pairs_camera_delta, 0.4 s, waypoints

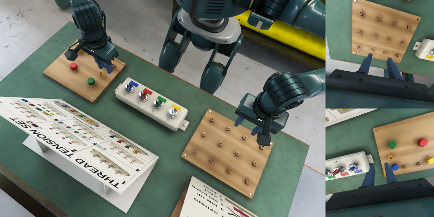R -198 -142 732, -3 44 90, -85 -48 21, 28. L 245 53 622, -3 43 90, -85 -48 20, 42. Base. Camera 706, 3 -44 -90

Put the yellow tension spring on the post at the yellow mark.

R: position x=-33 y=-2 z=+42 rotation rx=+0.2 ry=+0.2 rz=+0.4 | L: position x=+0 y=+0 z=+1 | base forward=-1 left=+0 turn_left=+0.0
